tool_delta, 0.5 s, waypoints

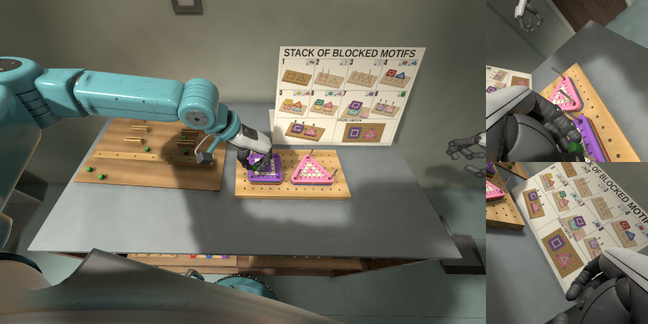R 551 399 272, -7 99 10, -50 -12 86, 9, tips 18 30 107, 18 64 107, 7 43 74. L 28 413 276, 0 100 0, -99 0 -12, 8, tips 15 -35 124, 24 -60 125, 6 -58 126. Base. Head 14 55. Camera 520, 0 82 57, 100 0 0

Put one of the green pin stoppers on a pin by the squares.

R500500500500500500501t500500500i500500500m500500500 L499499505500500500492t500497499i500502499m500502499 B500500500 E500500
